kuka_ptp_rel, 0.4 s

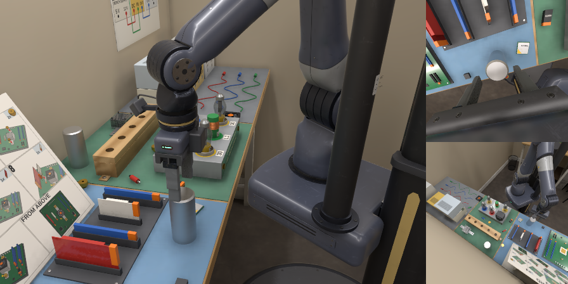R joints -77 22 100 0 57 44, 146 370 131, 0 0 -100, 54 -84 0, 66. Torso joints 461. Base. Camera -297 705 517, 64 -60 -48, -69 -72 -2

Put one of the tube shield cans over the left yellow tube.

PTP_REL {A1 0.14, A2 3.76, A3 1.90, A4 0.00, A5 -5.66, A6 -0.14}
